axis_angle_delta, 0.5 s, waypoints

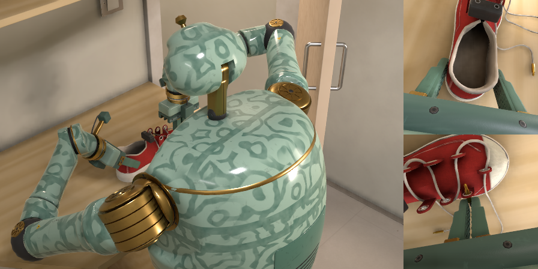R 410 -240 80, 0 1 -100, -8 -100 -1, 5. L 464 -82 59, -4 -74 -67, -100 6 0, 63. Base. Camera -557 746 1041, 55 -61 -57, -75 -66 -1

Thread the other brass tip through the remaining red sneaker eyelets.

right position: 0.4 0.0 0.0; rotation: -0.13 -0.99 -0.05 0.1; gripper: 1.5
left position: 0.0 0.0 0.0; rotation: -0.95 -0.23 -0.22 0.1; gripper: 5.4
base: 0.0 0.0 0.0
